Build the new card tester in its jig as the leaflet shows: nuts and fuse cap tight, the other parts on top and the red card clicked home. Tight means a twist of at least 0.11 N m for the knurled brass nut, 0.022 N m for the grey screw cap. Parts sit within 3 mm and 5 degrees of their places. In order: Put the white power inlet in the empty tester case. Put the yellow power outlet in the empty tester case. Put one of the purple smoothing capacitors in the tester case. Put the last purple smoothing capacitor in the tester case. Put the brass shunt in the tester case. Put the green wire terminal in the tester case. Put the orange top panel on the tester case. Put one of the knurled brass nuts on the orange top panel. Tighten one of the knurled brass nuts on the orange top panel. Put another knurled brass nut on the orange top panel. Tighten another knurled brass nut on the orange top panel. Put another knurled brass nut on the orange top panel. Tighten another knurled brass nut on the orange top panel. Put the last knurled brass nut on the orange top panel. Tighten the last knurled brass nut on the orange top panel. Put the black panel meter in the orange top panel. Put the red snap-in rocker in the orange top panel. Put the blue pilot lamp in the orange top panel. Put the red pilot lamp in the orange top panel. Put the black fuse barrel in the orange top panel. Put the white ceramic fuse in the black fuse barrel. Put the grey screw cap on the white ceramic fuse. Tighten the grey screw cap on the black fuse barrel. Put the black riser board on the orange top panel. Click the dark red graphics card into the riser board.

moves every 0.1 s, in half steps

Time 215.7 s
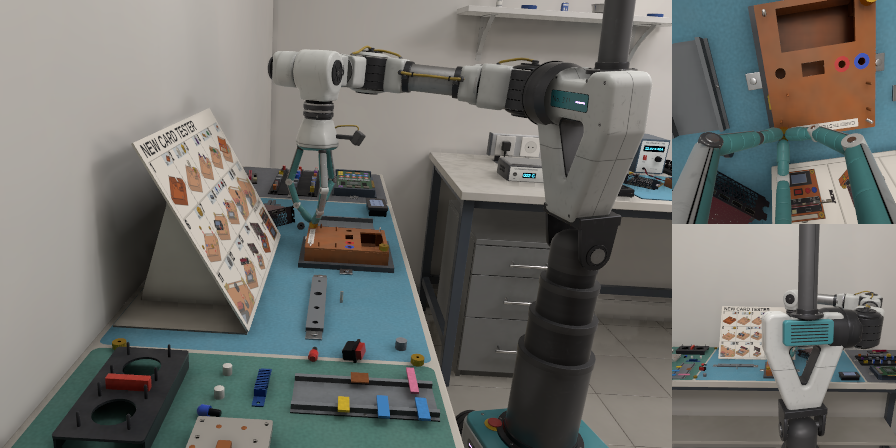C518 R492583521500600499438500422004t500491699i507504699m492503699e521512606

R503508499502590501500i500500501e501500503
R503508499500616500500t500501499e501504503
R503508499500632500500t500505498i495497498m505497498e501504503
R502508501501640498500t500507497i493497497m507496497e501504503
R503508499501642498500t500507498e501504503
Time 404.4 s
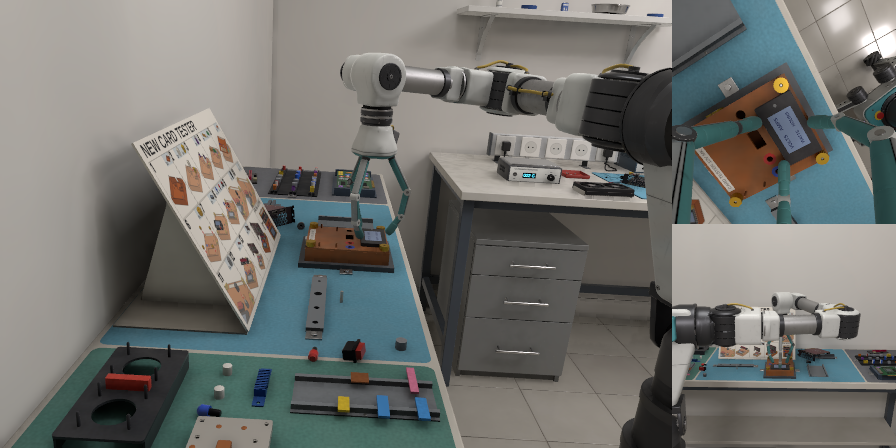C518 R521583508501600499550499414057t500466700i531518700m470517700e592516558

R521496491t500506500i490494500m509495500
R515496492t500505500i496497500m505497500
R510498494i499499500m501499500
Rt500508498i494497498m507496498
R503500499t500502500i498499500m501499500
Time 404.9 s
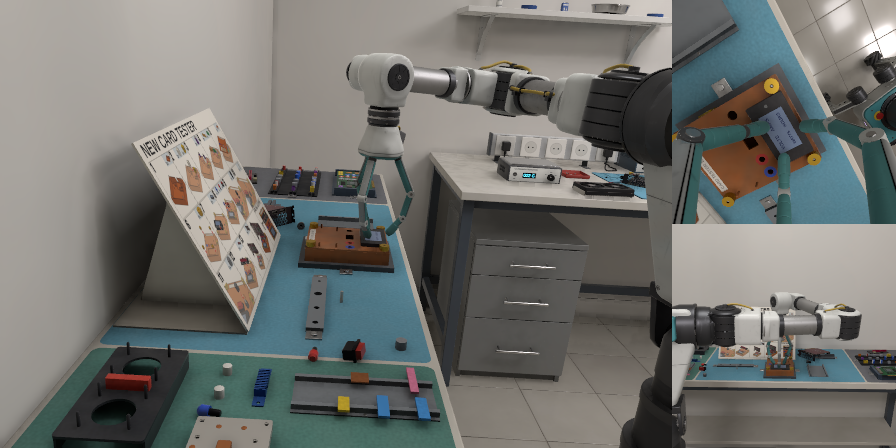C518 R523583507500600500551500414037t500476699i522513699m479512699e594516559

R503502499t500505499i493496498m507496498
R503508499t500497501i501501501m497502501
R503512499
R503516499i503502501m496502501
R503516499
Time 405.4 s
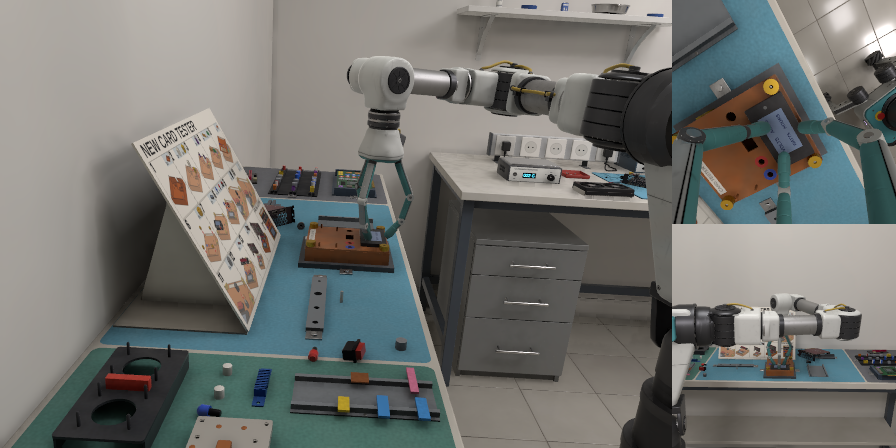C518 R523584507500600500550500414037t500475699i522513699m479512699e595516559

R501518498
R501520498m497501501
Rt500498501m497502502
Rm496502502
Rt500497502
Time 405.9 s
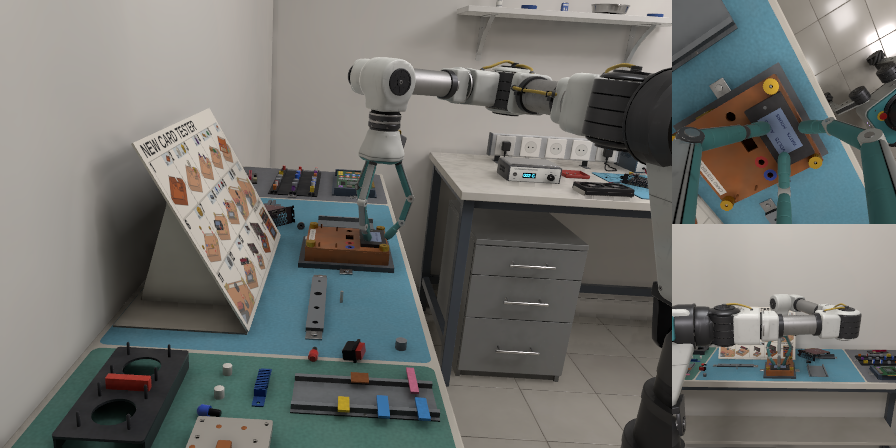C518 R523585507499600500550501414038t500475698i523513699m479512698e595516559

Rm496502503
Rm495502503
hold
Rm495503503
Rt500496502m494503503
R502522501
R502526501m493503503
R504530502
R504534502t500495502m493504503
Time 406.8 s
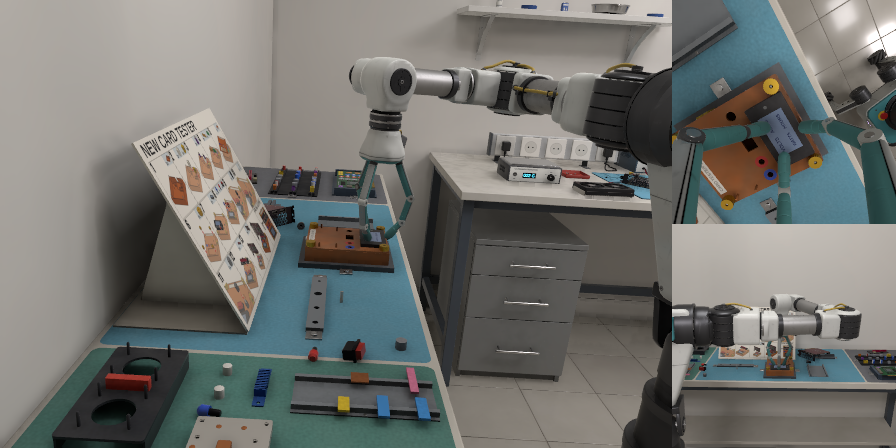C518 R523584507498600500550501414038t500475699i523513699m479512699e595516559

R504534502500500496500m492504503
Rt500495503
Rt500494503
Rm491504504
hold
Rt500493503m490504504
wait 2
R501528503t500492503m489505504
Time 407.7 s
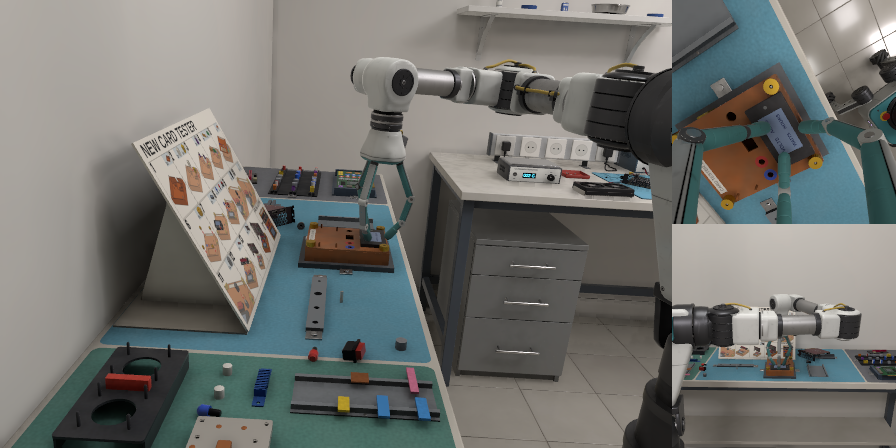C518 R523584507497600500550502414038t500475699i523513699m479513698e596516559

R502520501m489505505
R502506501
R502492501t500491503m488505505
R502476501m488506504
R499464497
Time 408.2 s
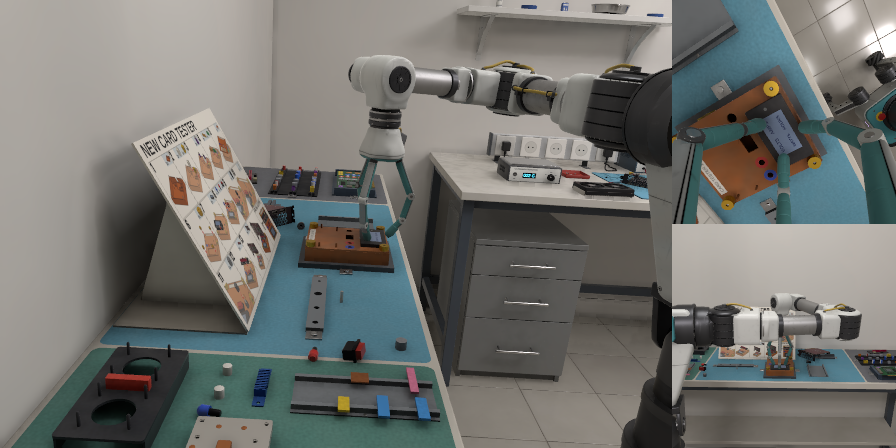C518 R523584507499600500550500414044t500469702i523513699m475514702e595516559

R501462494t500504498m498501499
R504468493t500506498m507497497
Rt500506498m509496497
Rm507497498
hold
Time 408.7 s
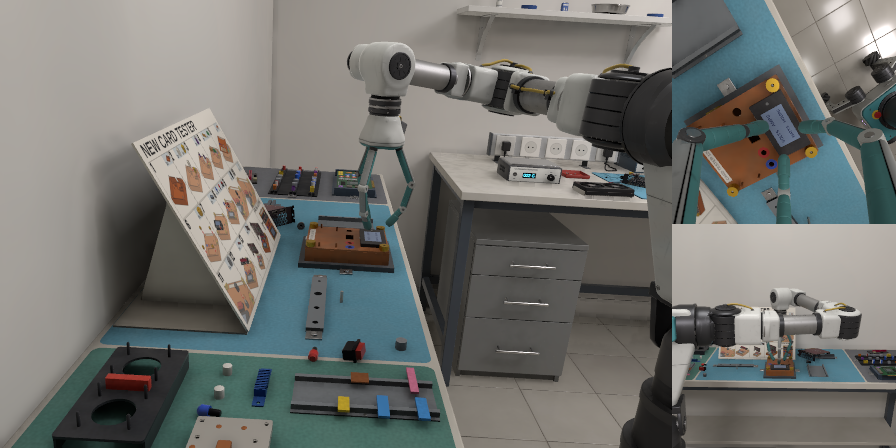C518 R523578507500600500550500414042t500473700i523513699m475514701e594515559

hold
B499503496
B495510484
B490520468
B486530452
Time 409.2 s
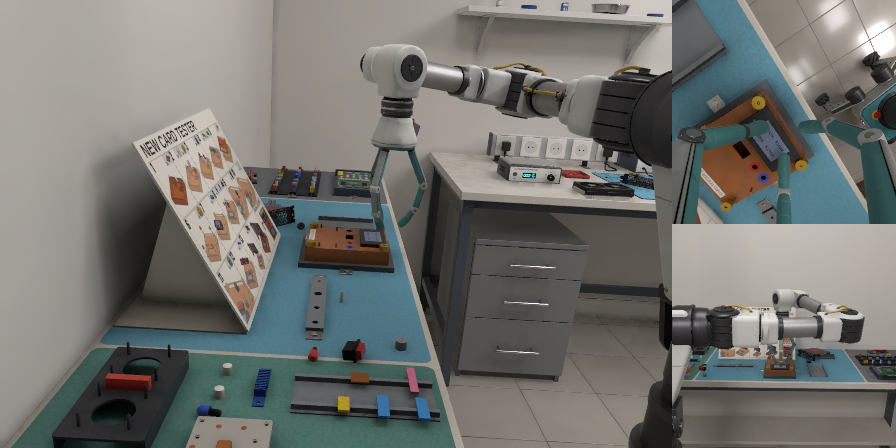C518 R532578510501600499545499411040t500473700i523513699m477514700e603515557

B483538439
R503494490 B482543432
B481545429
B482542432
B483536440
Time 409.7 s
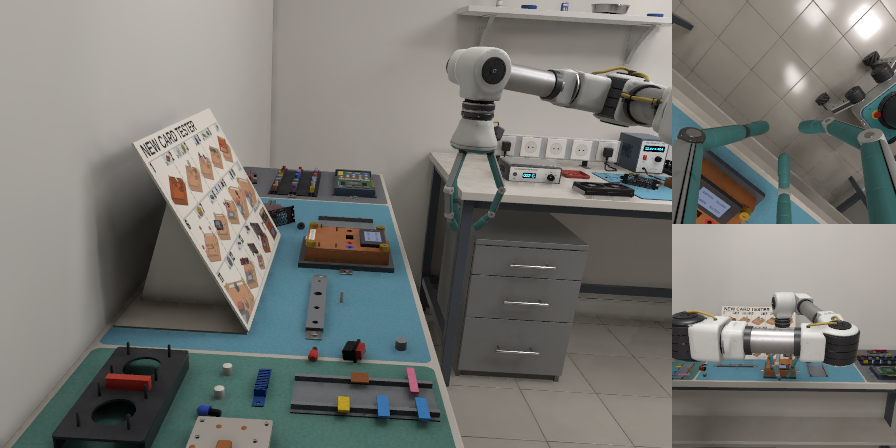C518 R569577509500600500522500403040t500473700i523513699m477514700e648515540

B487528452
B491519467
B496509484
hold
hold
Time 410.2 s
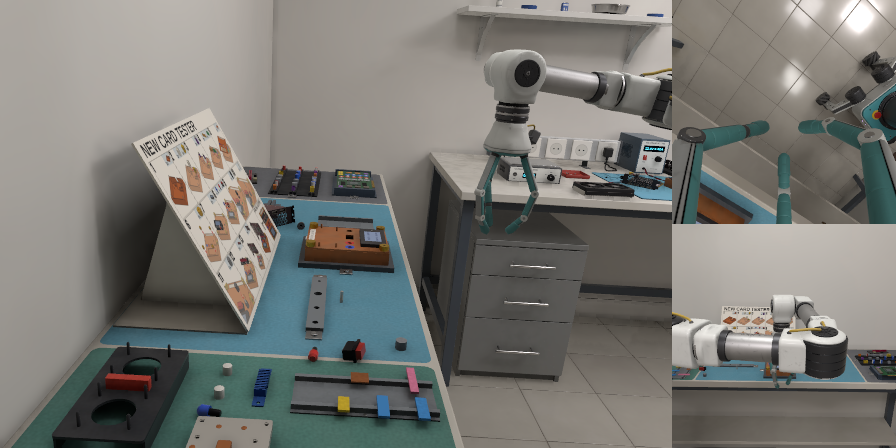C518 R582578508500600500514500401040t500473700i523513699m477514700e667515530

hold
hold
hold
hold
hold
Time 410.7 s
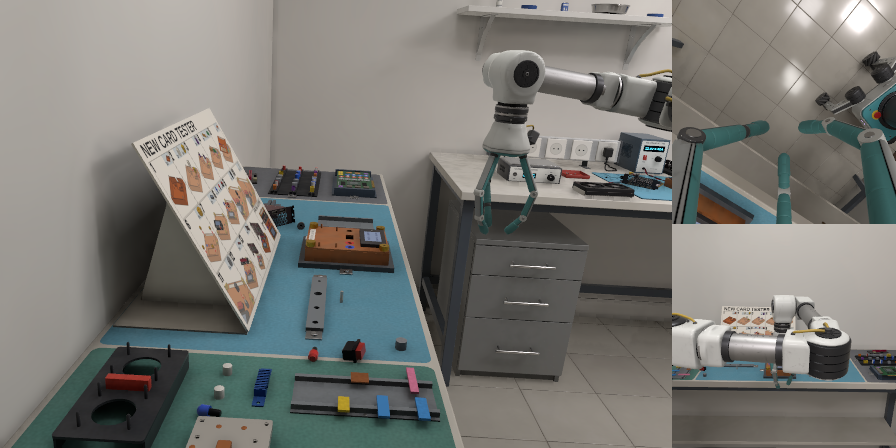C518 R581578508500600500514500401040t500473700i523513699m477514700e667515530

hold
hold
Ri495497501
Ri490494497
Ri490494497
Ri490494497
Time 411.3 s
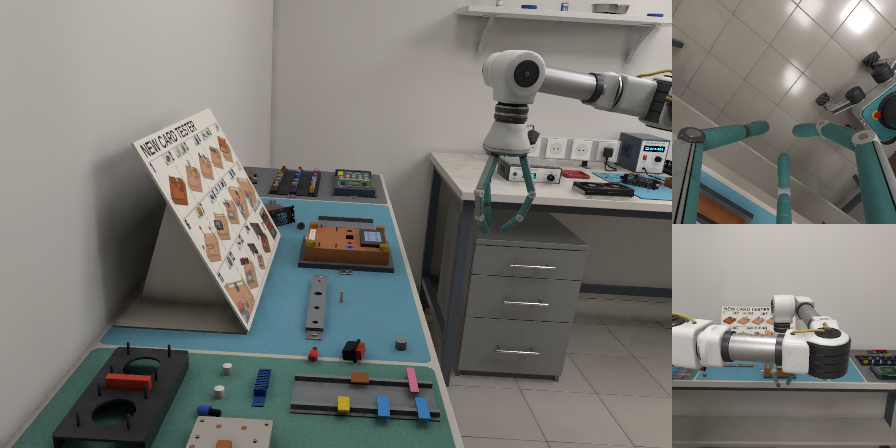C518 R581578508500600500514500401034t500473700i514508697m477514700e667515530

Ri490494497
Ri491494496
Ri491495496
Ri491495496
Ri491495496
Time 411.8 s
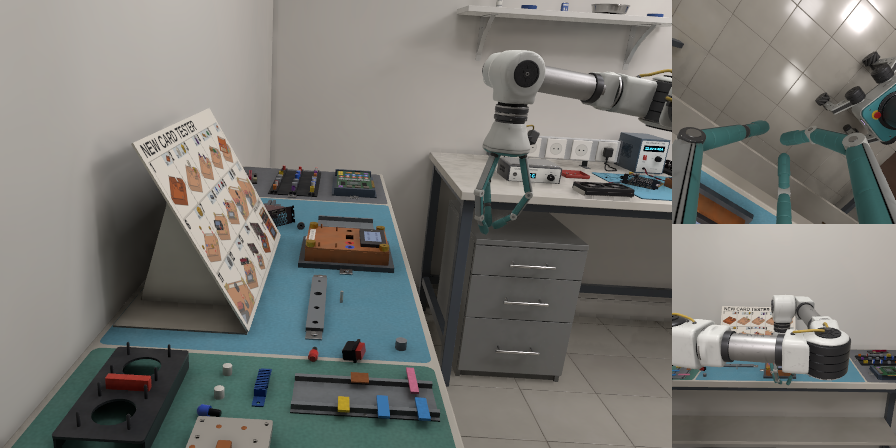C518 R581578508500600500514500401023t500473700i500500692m477514700e667515530

Ri491495495
Ri491495495
Ri491495495
Ri492495495
Rt500493500i494496495m494503500
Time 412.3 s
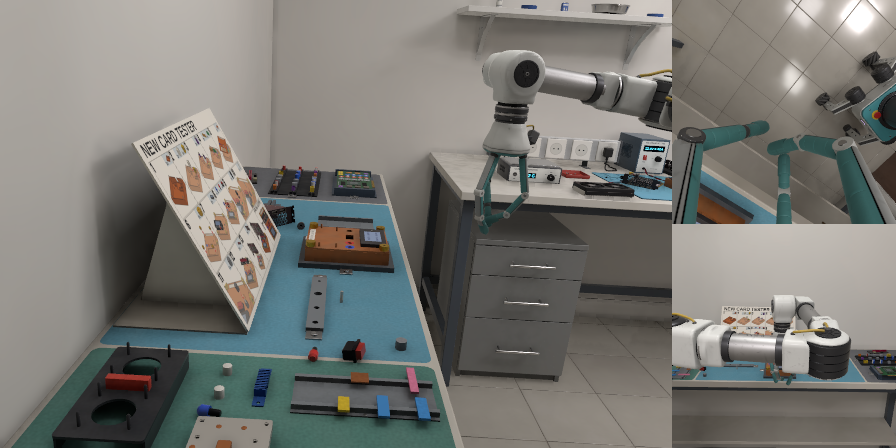C518 R581578508500600500514500401033t500473700i486492685m477514700e667515530

Ri492495494
Ri492496494
Ri492496494
Ri492496493
Ri494497494
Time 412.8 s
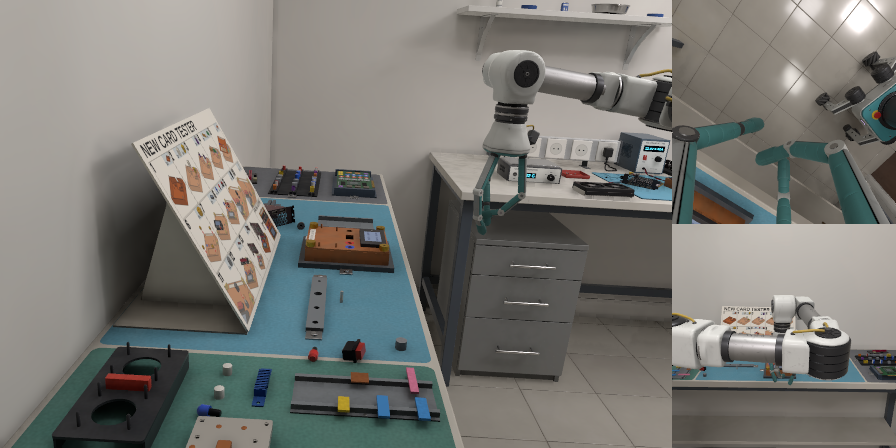C518 R581578508500600500514500401051t500466700i475486675m471517700e667515530

Ri496498495
Ri498498496
Ri498499496
Ri498499496
Ri499499496
Ri499499496
Ri499499496
Ri499499496
Rt500493499i500500497m494504499
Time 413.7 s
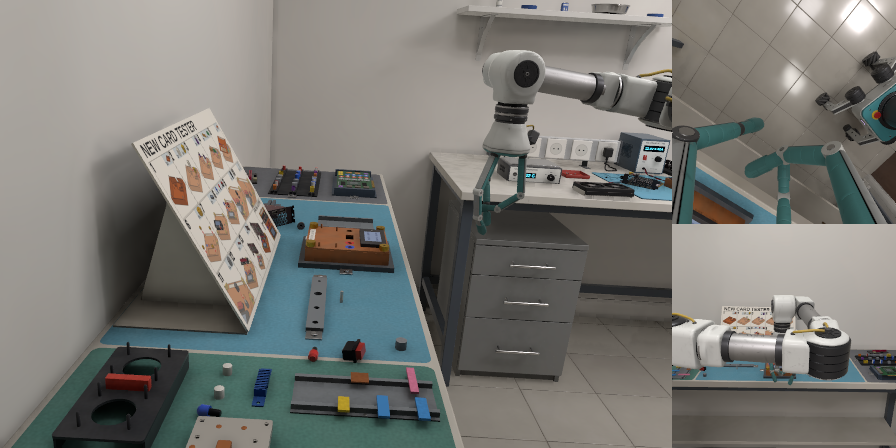C518 R581578508500600500514500401056t500466700i468481663m471517700e667515530

Ri499499496
Rt500495500i498499496
Ri498499495m499501500
hold
Ri499500496
Ri499500496
Ri499500496
Ri500500496
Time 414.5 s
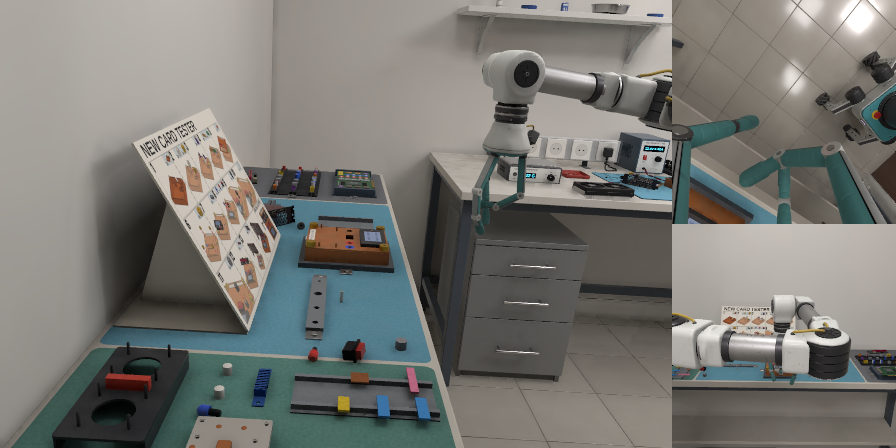C518 R581578508500600500514500401067t500460700i465480651m465520699e667515530

Ri500500496
Ri500500496
Ri499499496
Ri499499496
Ri499499496
Rt500508500i500500496m507496500
Ri500500496
Rt500508500i500500496m507496500
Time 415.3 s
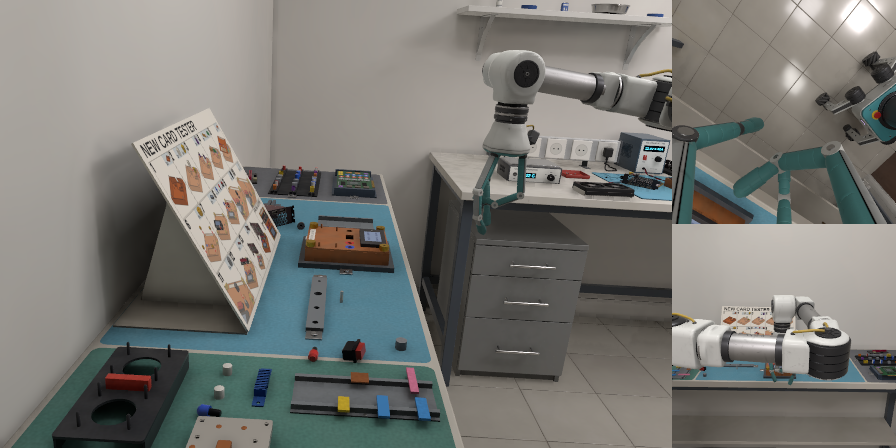C518 R581578508500600500514500401059t500467700i464479641m471517699e667515530

Rt500507500i500500498m506496500
Rm505497500
hold
Rt500501500
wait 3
R498482490
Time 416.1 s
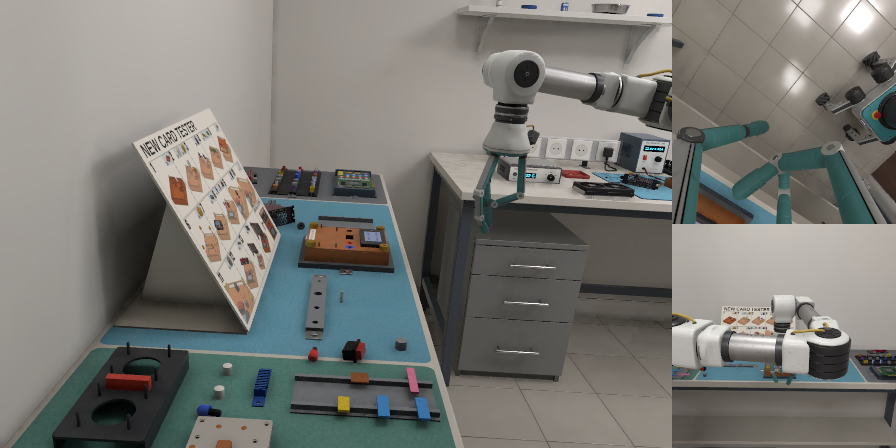C518 R581578508500600500514500401051t500473700i464479640m477514699e667515530

R493470483501500503500
R483468464502498505500
R471480442503498511500
R459494415504498513500
R446504395505498516500
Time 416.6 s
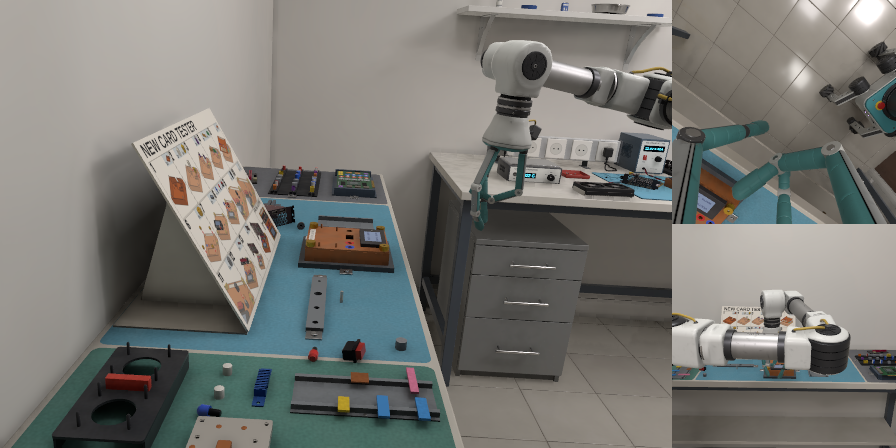C518 R577574500495600501515502401051t500473700i464479640m477514699e661515531

R439508383506496519500
R434510375505496521500
R435510374504496522500
R435510374505496521500e384488494
R435512374505496521500
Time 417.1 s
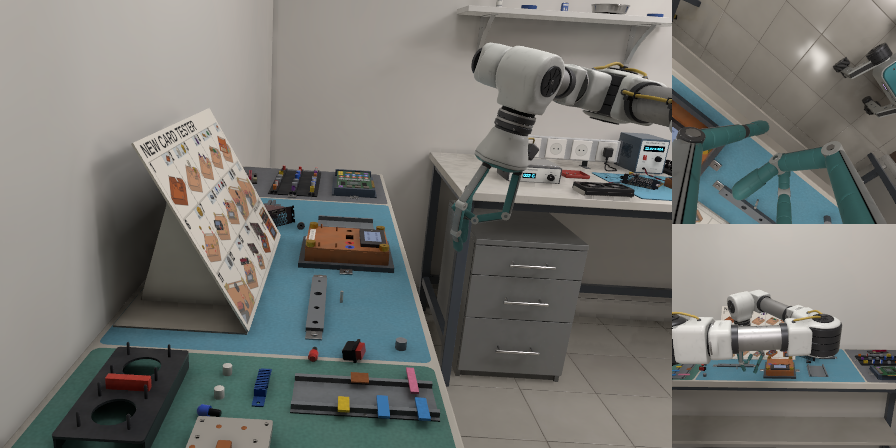C518 R560577473480598506517510402051t500473700i464479640m477514699e639513532

R433510373505496521500
R435512374505496521500
R436512372507496522500
R435512374507496522500
R435512374506496523500e357498423
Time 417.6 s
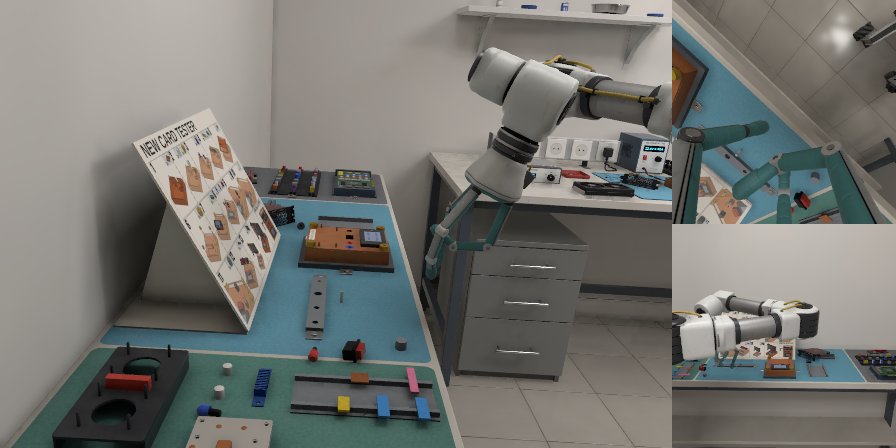C518 R544579446465593510518517403051t500473700i464479640m477514699e605512522

R435512374505496521500e365498416
R435512374507496522500e369500405
R436510376507496522500e380504397
R438512382507496522500e394508395
R446512395504496518500e418510407
